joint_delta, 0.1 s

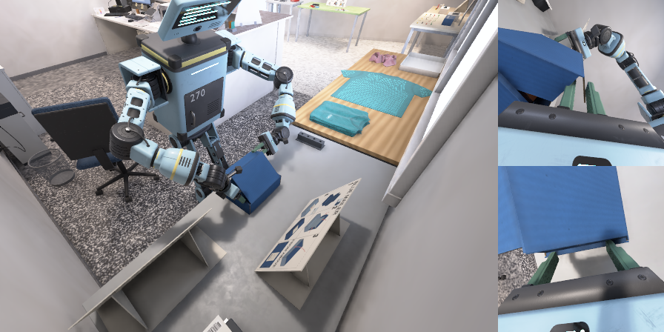R joints 97 50 -112 87 113 -50 -65, 490 -255 81, 2 43 -90, 100 -3 1, 90. L joints 87 24 -120 80 -142 -46 84, 447 -42 152, -3 -100 0, -61 2 79, 20. Torso joints 498. Base. Camera 929 -694 860, -45 56 -70, 78 62 -1

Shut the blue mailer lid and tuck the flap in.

R494494495495494502498501 L536511463529542487645510 T499 B500500500
